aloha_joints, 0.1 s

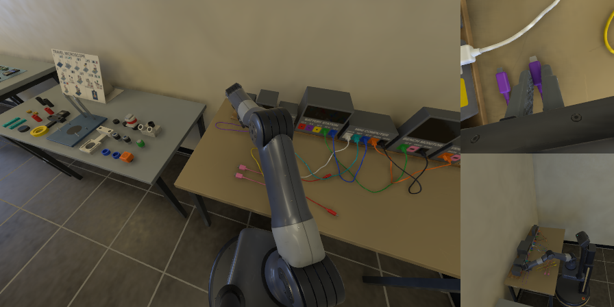R joints -33 64 37 -26 95 120, 605 235 32, 3 -50 -86, -100 -7 0, 13. Torso joints 414. Base. Camera 13 178 592, 58 19 -79, 31 -95 0
[-0.571, 1.113, 0.641, -0.457, 1.652, 2.101, 0.12, 0.414, 0.000, 0.000, 0.000]

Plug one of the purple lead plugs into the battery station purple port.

[-0.577, 1.078, 0.653, -0.456, 1.677, 2.096, 0.00, 0.414, 0.000, 0.000, 0.000]
